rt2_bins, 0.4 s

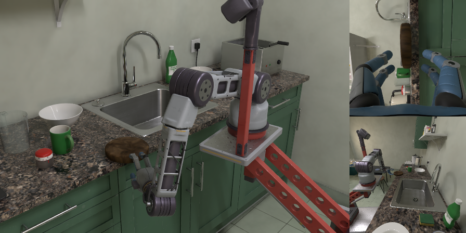R 473 432 181, 85 -52 -1, 0 1 -100, 64, tips 19 -40 147, 18 40 146, -18 40 147, -18 -40 147. Camera -332 1301 900, 54 -74 -40, -81 -59 1

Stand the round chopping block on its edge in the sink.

0 152 113 129 128 128 128 143 128 129 128 128 127 128 128 127 128 128 129 128
